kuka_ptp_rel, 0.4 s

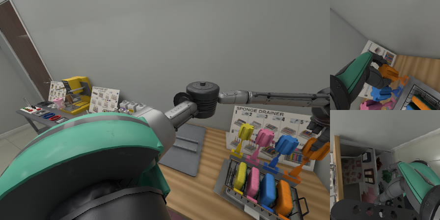R joints -50 -10 30 82 112 -61 -14, 73 -222 701, 55 83 -9, 57 -45 -69, 96, tips 15 -12 123, 21 106 124, 4 106 125, -13 107 122, -28 104 102. L joints 97 24 -92 68 66 -61 45, 671 86 1098, 5 0 -100, -100 8 -5, 33, tips 14 -20 125, 25 -67 126, 6 -68 126, -10 -43 56, -22 -42 51. Torso joints 337. Base. Head 63 28. Camera 61 81 1421, 38 79 -49, 89 -45 -4

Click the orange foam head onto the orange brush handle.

R: PTP_REL {A1 0.01, A2 0.01, A3 -0.04, A4 0.09, A5 -0.08, A6 0.11, A7 0.14}
L: PTP_REL {A1 -1.99, A2 -0.29, A3 -0.43, A4 -0.54, A5 -1.49, A6 1.71, A7 0.67}
L: GRIP(20.4)
L: SET_thumb({thumb_x 1.9, thumb_y -2.8, thumb_z -1.8})
L: SET_index({index_x -0.5, index_y 0.8, index_z -1.0})
L: SET_middle({middle_x 0.2, middle_y 1.4, middle_z -0.9})
